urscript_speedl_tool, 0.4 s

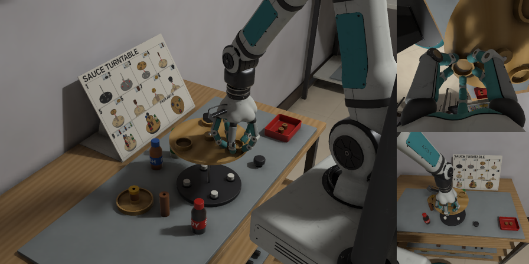R 100 736 1068, -1 100 0, 26 0 97, 41, tips 0 -27 145, 26 -8 146, 16 23 146, -17 24 145, -27 -8 146. Base. Camera 931, 0 55 84, 100 0 0

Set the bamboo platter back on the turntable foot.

speedl(in_tool([-0.002, 0.000, 0.171, 0.00, 0.00, 0.00]), a=5)
rq_move(214)
set_thumb([0.000, 0.000, 0.000])
set_index([0.000, 0.000, 0.000])
set_middle([0.000, 0.000, 0.000])
set_ring([0.000, 0.000, 0.000])
set_little([0.000, 0.000, 0.000])
set_base([0.000, 0.000, 0.000])
